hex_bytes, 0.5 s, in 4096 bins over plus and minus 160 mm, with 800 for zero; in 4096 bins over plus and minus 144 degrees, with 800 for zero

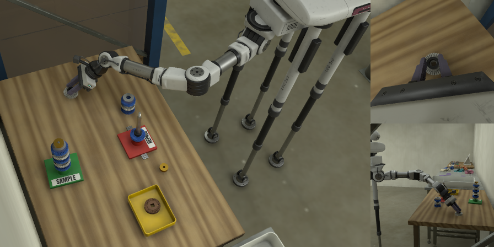R -281 1424 1152, -69 71 -16, -22 0 97, 29. Camera 1457, 11 81 58, 99 -14 0

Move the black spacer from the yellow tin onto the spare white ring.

80080180080080080061C
